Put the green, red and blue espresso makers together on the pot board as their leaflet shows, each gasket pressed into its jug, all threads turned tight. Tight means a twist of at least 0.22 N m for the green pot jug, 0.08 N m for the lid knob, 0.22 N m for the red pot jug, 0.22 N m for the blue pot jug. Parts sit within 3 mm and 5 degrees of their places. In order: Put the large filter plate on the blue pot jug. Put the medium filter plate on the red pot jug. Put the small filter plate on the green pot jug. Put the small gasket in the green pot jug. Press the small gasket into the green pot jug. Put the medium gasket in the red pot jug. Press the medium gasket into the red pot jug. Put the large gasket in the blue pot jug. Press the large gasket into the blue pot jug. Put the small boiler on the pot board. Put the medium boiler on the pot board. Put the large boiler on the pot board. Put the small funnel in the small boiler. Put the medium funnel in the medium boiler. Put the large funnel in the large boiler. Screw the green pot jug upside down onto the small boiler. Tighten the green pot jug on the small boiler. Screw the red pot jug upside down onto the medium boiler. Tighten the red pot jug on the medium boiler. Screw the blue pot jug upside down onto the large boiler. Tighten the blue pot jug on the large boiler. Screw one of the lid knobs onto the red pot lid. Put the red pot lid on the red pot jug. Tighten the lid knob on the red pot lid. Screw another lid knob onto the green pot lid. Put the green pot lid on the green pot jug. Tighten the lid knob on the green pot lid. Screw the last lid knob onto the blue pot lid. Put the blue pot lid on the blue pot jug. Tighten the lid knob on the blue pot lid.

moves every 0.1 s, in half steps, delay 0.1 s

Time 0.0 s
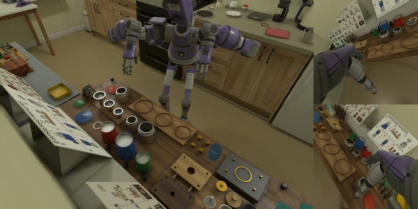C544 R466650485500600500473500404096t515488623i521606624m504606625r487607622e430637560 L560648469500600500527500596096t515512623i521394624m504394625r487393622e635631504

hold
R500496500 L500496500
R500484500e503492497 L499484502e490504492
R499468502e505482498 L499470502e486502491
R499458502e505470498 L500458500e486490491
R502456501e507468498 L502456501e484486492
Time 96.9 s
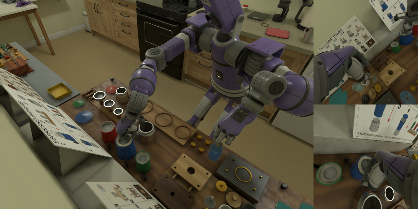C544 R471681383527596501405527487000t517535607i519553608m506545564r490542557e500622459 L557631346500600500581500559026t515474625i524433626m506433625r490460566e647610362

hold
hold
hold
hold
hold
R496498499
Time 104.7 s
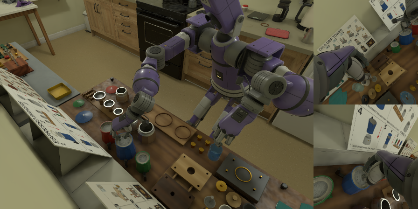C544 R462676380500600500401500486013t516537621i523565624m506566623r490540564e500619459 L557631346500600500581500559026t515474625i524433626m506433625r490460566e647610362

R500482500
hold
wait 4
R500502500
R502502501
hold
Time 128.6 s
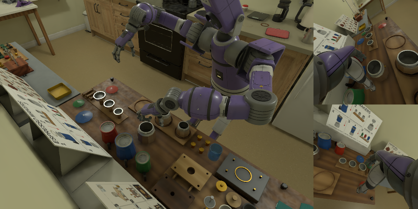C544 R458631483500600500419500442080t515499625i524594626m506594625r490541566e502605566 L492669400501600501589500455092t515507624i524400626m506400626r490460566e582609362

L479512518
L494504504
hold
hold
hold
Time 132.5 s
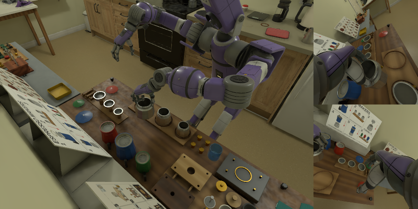C544 R457631484500600500419500441080t515499625i524594626m506594625r490541566e502605566 L485662424500600500594500465067t515494625i524412626m506412625r490458557e566600373

L488522604500468500500e434496572
L489538596502470501500e437510575
L490538575502476501500
L495528551500484500500
L499516527500492500500
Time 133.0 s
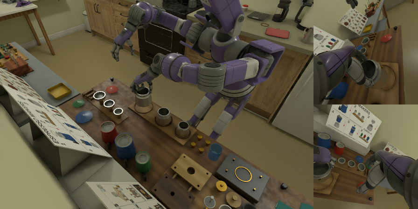C544 R457631484500600500419499441080t515499625i524594626m506594625r490541566e502605566 L481668453500600500600500495067t515494625i524412626m506413625r490457556e549600392

L499504508
hold
hold
hold
L500528500502500501500
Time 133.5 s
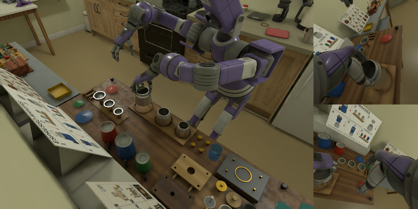C544 R457631484500600500419499441080t515499625i524594626m506594625r490541566e502605566 L481670457500600500600500499067t515494625i524412626m506412625r490457556e547602395

L498556499504500501500
L498554499
L500538500e499546497
L500522500
L501514498t499478499m500511499
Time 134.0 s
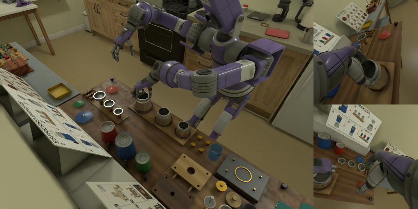C544 R457631484500600500419500441080t515499625i524594626m506594625r490541566e502605566 L481681457500600501600500499067t515494625i524412626m506412625r490457556e546611395

hold
L500500500
hold
Lt502478498
L500500500t501483499i499508500m500509499
Lt500494500i500503500m500503500
Lt500501500i500499500m500499500
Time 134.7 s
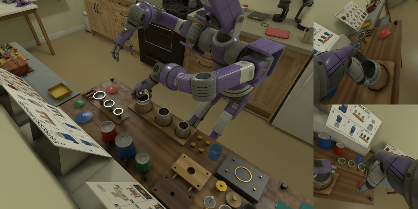C544 R457631484500600500419499441080t515499625i524594626m506594625r490541566e502605566 L481683457499600501600501499067t514495625i524412626m506412625r490457556e546614395

Lt500501500
Lt500502500i500498500m500498500
Lt500502500i500498500m500498500
Lt500506500i500494500m500493500r500501502
Lt500508500i500491500m500491500r500501505
Lt501507500r500501505
Lr500501506
L500494500r500501505
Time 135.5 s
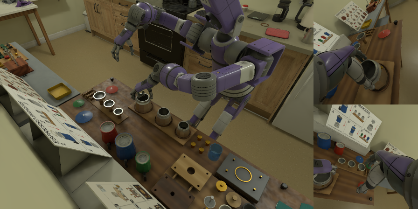C544 R457631484500600500419499441080t515499625i524594626m506594625r490541566e502605566 L481683457499600501600501499088t514505625i524401626m506402626r490458560e546614395

L500468500r500501504
L500442500
L500442500501500498500
L500456500r500500501
L500478500
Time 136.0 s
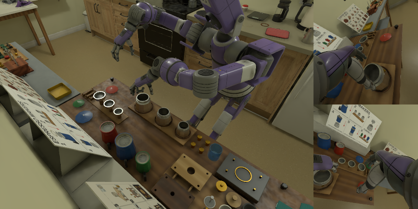C544 R457631484500600500419499441080t515499625i524594626m506594625r490541566e502605566 L481673457500600502600500499090t515506625i524401626m506401626r490460565e547608394

hold
hold
hold
hold
R492534468500496500500t500504500i500496500m500495500 L526488463e526482463
R484568433500490500500 L551474427e553474428
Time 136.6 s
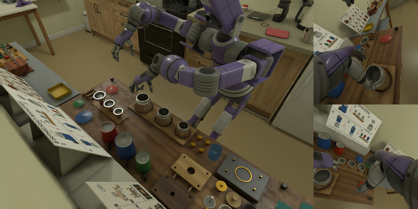C544 R457631484500600500419499441080t515499625i524594626m506594625r490541566e502605566 L481670457500600502600500499090t515506625i524401626m506401626r490460566e547607394

R483580417503488499500t500504500m500495500 L561468407e570472417
R484580420500490500500t500504500i500496500m500496500 L562470410500502500500e576474423
R483582424499490502500t500504500e459508443 L561468411e588476425
R483582424500490500500t500501500i500501500m500499500e460510435 L563468412e591478435
R483580422498490499500t500511500i499496500m500494500r500500499 L561468413499502497500
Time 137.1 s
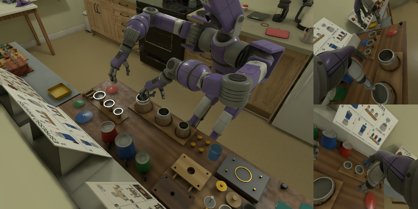C544 R452653462500600501425501433067t515505625i524588626m506587625r490541566e491604552 L498661432499600502600501498090t515506625i524401626m506401626r490460566e566600373

R483580422499490502500t500501500i500499500m500499500r500499500 L561470411
R483580424499490502500t500507500i500496500m500496500r500500499 L561470413500502500500
R482576426497490501500t500496500i500501500m500503500r500500501 L561468413e610488465
R485562440497492501500m500502500e482518438 L561470413
R492546457500494500500i500501500 L561470413499502497500
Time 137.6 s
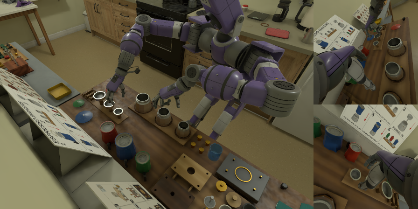C544 R448672443500600501431501427059t515511625i524586626m506584625r490540565e482608532 L513654410499600501600501497090t515506625i524401626m506401626r490460566e595597359

R495524477 L561470413
L561468411
L560468415
L559468413500502500500
R500500500 L559470413
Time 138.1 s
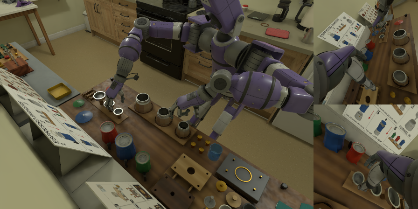C544 R446679437500600501433501425064t515507625i524587626m506586625r490540566e480610525 L530645386499600501600501496090t515506625i524401626m506401626r490460566e624600357

L558472415498502499500
L559472413
L561470411
L560470415499502497500
L557470416
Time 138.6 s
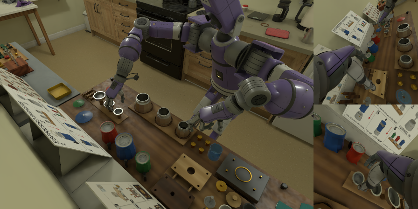C544 R446679437500600501433501425064t515507625i524587626m506586625r490540566e480610526 L546637362499600501600501494090t515506625i524401626m506401626r490460566e643606361

L545476433
L532484452
L518492474
hold
hold
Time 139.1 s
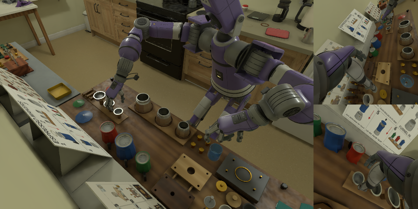C544 R446679437500600501433501425064t515507625i524587626m506586625r490540566e480610526 L557631347500600500600500493090t515506625i524401626m506401626r490460566e648607363

hold
hold
R500526500
R498552499497502501500
R498554499
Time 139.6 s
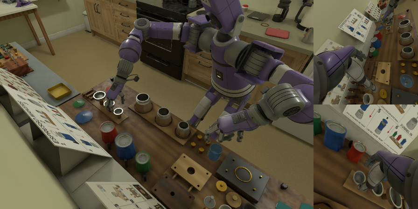C544 R446683437500600501433501425064t515507625i524587626m506586625r490540566e480611525 L557631347500600500600500494090t515506625i524401626m506401626r490460566e648607363

R500546500
R500530500
R500520500
R500510500
hold
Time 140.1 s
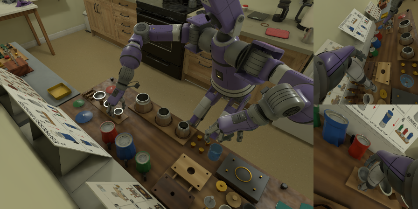C544 R446692437500600500433500426064t515507625i524587626m506586625r490540566e480617524 L557631347500600500600500494090t515506625i524401626m506401626r490460566e648607363

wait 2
Rt500504500i500496500m500495500
hold
Rm500495500
Rt500503500i500496500m500495500
Rt500503500i500496500m500495500
